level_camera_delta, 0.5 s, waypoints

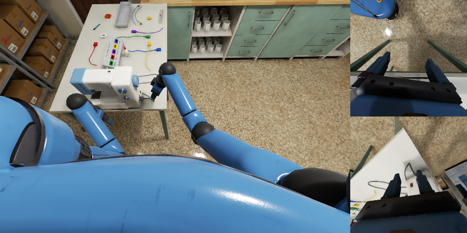R -116 679 455, -37 93 8, -41 -9 -91, 43. L -415 726 296, 0 100 0, -99 0 14, 94. Camera 1598, 0 91 41, 100 0 0

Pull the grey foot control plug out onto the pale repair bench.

R457494499512450510500 L500500500
